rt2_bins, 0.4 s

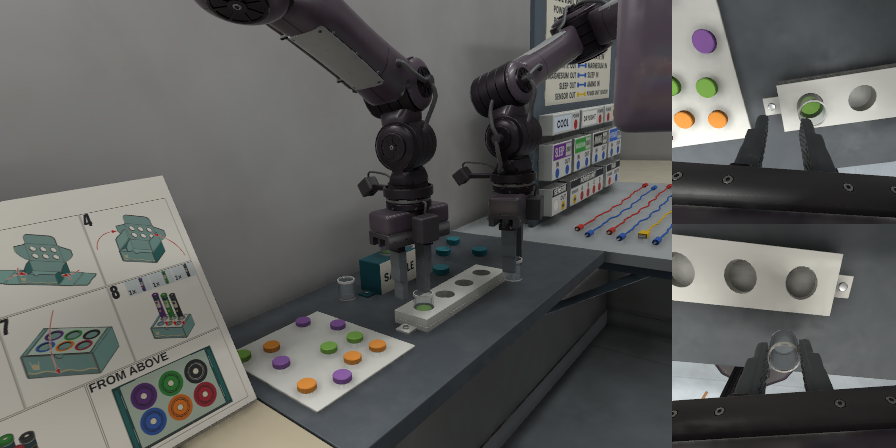R 331 -119 56, 0 0 -100, 20 -98 0, 29. L 388 82 65, 0 0 -100, -23 -97 0, 31. Base. Camera -10 601 324, 71 -67 -23, -70 -71 -9

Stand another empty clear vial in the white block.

0 169 162 134 128 128 128 197 122 196 127 128 128 128 183 128 128 128
